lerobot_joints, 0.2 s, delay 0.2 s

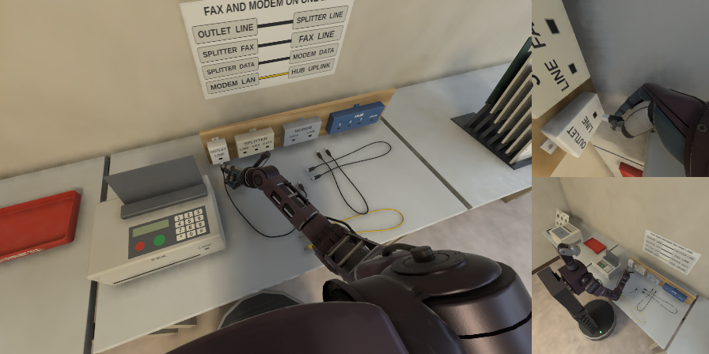R joints 20 12 -25 76 45 -40 145, 592 -31 58, 75 66 3, 4 0 -100, 0, tips 12 30 104, 13 48 106, 6 37 53, -9 36 47, -19 35 43. Torso joints 685. Base. Head -19 55. Camera 119 -25 655, 54 -18 -82, -32 -95 0
{"j1.pos": 20.2, "j2.pos": 12.4, "j3.pos": -24.5, "j4.pos": 75.8, "j5.pos": 44.9, "j6.pos": -40.0, "j7.pos": 145.4, "grip.pos": 0, "thumb_x.pos": 12.2, "thumb_y.pos": 30.2, "thumb_z.pos": 103.8, "index_x.pos": 13.3, "index_y.pos": 48.5, "index_z.pos": 105.5, "middle_x.pos": 5.8, "middle_y.pos": 37.5, "middle_z.pos": 53.4, "ring_x.pos": -8.9, "ring_y.pos": 36.0, "ring_z.pos": 47.0, "little_x.pos": -18.8, "little_y.pos": 35.1, "little_z.pos": 43.2, "t1.pos": 685.0, "forward.pos": 0.0, "left.pos": 0.0, "turn_left.pos": 0.0, "pan.pos": -18.7, "tilt.pos": 55.2}

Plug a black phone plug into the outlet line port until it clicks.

{"j1.pos": 24.5, "j2.pos": 13.5, "j3.pos": -26.1, "j4.pos": 71.8, "j5.pos": 50.7, "j6.pos": -43.8, "j7.pos": 141.3, "grip.pos": 0, "thumb_x.pos": 13.8, "thumb_y.pos": 37.5, "thumb_z.pos": 101.6, "index_x.pos": 14.7, "index_y.pos": 41.1, "index_z.pos": 102.6, "middle_x.pos": 5.8, "middle_y.pos": 37.5, "middle_z.pos": 53.5, "ring_x.pos": -9.0, "ring_y.pos": 36.2, "ring_z.pos": 46.8, "little_x.pos": -18.5, "little_y.pos": 35.0, "little_z.pos": 43.5, "t1.pos": 685.0, "forward.pos": 0.0, "left.pos": -0.1, "turn_left.pos": 0.0, "pan.pos": -18.7, "tilt.pos": 55.2}
